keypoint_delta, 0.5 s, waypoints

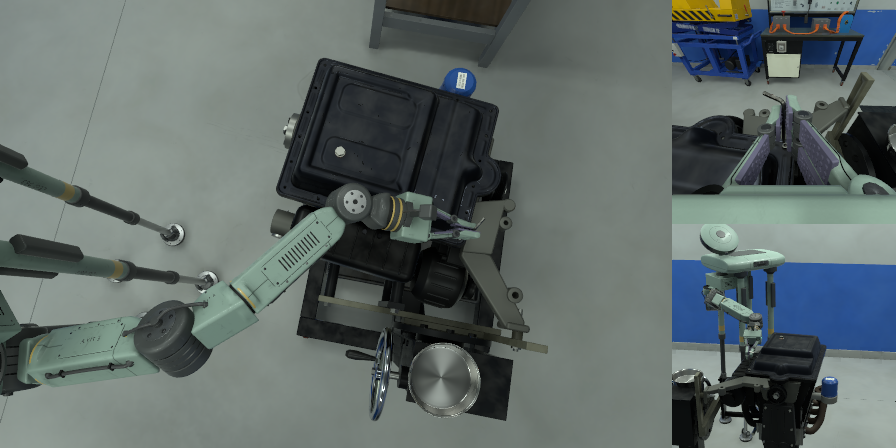R 250 857 134, 94 32 -14, -15 0 -99, 4. Camera 1885, 0 99 17, 100 0 0

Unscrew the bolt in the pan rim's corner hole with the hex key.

R501503513496498467492498477
